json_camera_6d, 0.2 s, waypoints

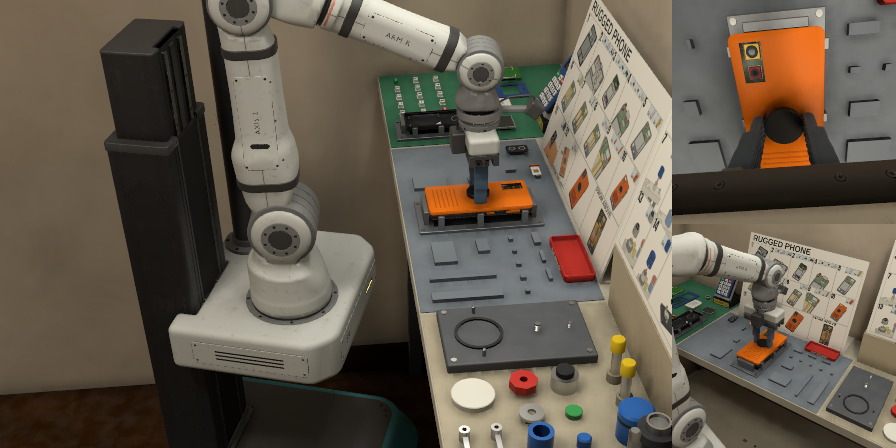R 233 -58 1672, 7 83 55, 5 55 -84, 36. Camera 930, -6 -84 -55
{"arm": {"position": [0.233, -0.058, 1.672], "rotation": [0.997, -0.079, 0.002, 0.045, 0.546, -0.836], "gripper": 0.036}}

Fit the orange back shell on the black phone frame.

{"arm": {"position": [0.234, -0.050, 1.677], "rotation": [0.997, -0.080, 0.002, 0.045, 0.547, -0.836], "gripper": 0.027}}
